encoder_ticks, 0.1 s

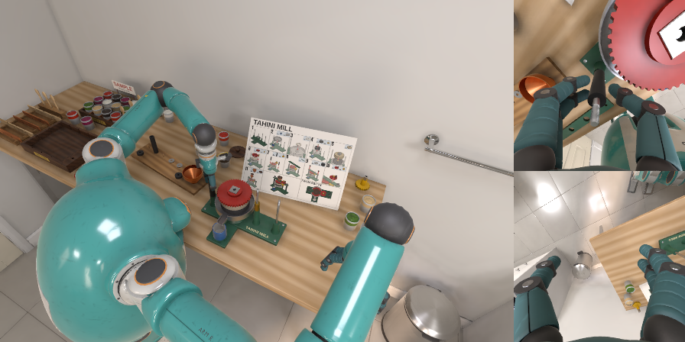R joints 104 99 -66 93 109 -111 -76, 399 -452 308, 1 0 -100, -14 99 0, 115, tips 0 -67 146, 12 65 147, -12 66 147. L joints 99 61 -68 131 -80 91 -14, 333 124 141, 2 3 -100, -27 -96 -3, 26, tips 0 22 145, 12 -21 147, -12 -21 146. Torso joints 468. Base. Camera 64 -546 926, 41 57 -71, 83 -55 3
3229,3180,1300,3107,3289,791,1183,115,0,-67,146,12,65,147,-12,66,147,3170,2744,1271,3536,1134,3082,1890,26,0,22,145,12,-21,147,-12,-21,146,468,0,0,2048

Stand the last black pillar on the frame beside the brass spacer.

3229,3180,1300,3107,3289,791,1183,115,0,-67,146,12,65,147,-12,66,147,3174,2745,1275,3535,1142,3085,1889,30,0,26,146,12,-25,147,-12,-25,147,468,0,0,2048
